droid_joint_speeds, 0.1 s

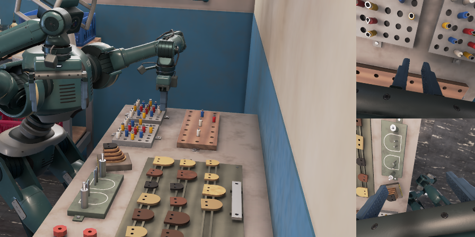R joints 151 60 -122 86 -63 114 -112, 397 -398 247, 0 0 -100, -71 -71 0, 110. L joints 112 48 -93 118 110 -95 -87, 373 170 89, -1 0 -100, -38 92 0, 24. Torso joints 256. Base. Camera 1211 -1290 640, -44 83 -33, 88 48 4

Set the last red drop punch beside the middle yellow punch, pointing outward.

[-0.01, -0.01, 0.00, 0.00, 0.00, 0.00, 0.00, 0.00, -0.15, 0.14, -0.03, -0.64, -0.23, -0.15, -0.77, 0.78, 0.001, 0.000, 0.000, 0.00]
